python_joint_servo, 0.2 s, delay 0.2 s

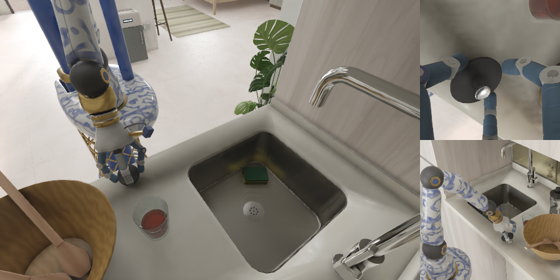R joints -25 10 -40 137 30 13 32, 453 -90 242, 40 -9 -91, 24 -95 20, 51, tips 0 -38 147, 21 12 144, -33 19 146. Torso joints 534. Camera 820 -145 710, -51 47 -72, 66 75 3
arm.servo_j([-0.431, 0.166, -0.697, 2.383, 0.515, 0.232, 0.565])
arm.gripper.move(0.051)
arm.move_thumb(0.000, -0.038, 0.147)
arm.move_index(0.021, 0.012, 0.144)
arm.move_middle(-0.033, 0.019, 0.146)
torso.move(0.534)

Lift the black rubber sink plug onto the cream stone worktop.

arm.servo_j([-0.121, 0.234, -0.385, 2.414, 0.804, 0.123, 0.268])
arm.gripper.move(0.036)
arm.move_thumb(0.000, -0.030, 0.145)
arm.move_middle(-0.025, 0.010, 0.144)
